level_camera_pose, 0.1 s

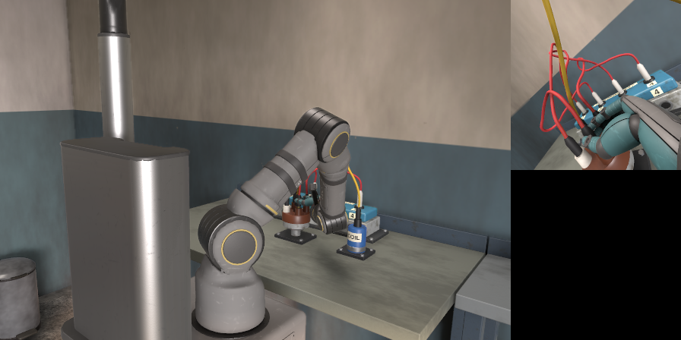R 138 334 1223, -71 11 70, 70 0 71, 7, tips 14 30 104, 17 49 105, 4 49 105. Base. Camera 463, 0 19 98, 100 -1 0
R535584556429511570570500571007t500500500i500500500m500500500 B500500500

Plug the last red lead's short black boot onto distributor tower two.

R534585555429511570570501571000t505536478i499474486m500487493
